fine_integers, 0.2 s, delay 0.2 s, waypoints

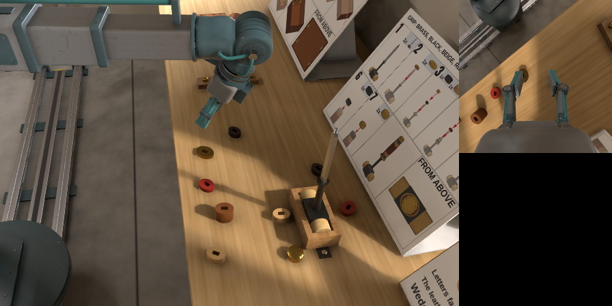R 661 -71 89, -31 25 -92, 58 82 2, 47. Camera 570 -795 703, 13 69 -71, 99 -17 2
66136,-7127,8940,-8279,-26220,-2034,4741

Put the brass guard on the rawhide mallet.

64631,-10330,5506,-8631,-25941,-1996,4741
